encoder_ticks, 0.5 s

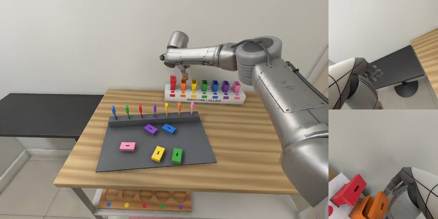R joints 89 47 -96 62 64 -68 60, 855 -383 947, -12 -29 -95, 92 -38 0, 33, tips 13 17 134, 16 84 135, 7 48 67, -11 46 60. L joints 61 89 -31 129 82 -85 57, 561 353 1128, 0 0 -100, -100 0 0, 104, tips 9 10 133, 25 -112 135, 7 -113 135, -11 -113 131. Torso joints 639. Base. Head -18 39. Camera 137 -26 1349, 73 -24 -63, -31 -95 0
3055,2583,958,2752,2781,1276,2729,33,13,17,134,16,84,135,7,48,67,-11,46,60,2740,3062,1696,3515,2978,1082,2696,104,9,10,133,25,-112,135,7,-113,135,-11,-113,131,639,0,0,2048,1840,2493

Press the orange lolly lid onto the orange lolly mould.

3044,2567,957,2733,2775,1282,2734,18,17,52,125,21,50,126,7,48,68,-11,46,60,2740,3061,1695,3514,2978,1082,2695,104,9,10,133,25,-112,135,7,-113,135,-11,-113,131,639,0,0,2048,1842,2494
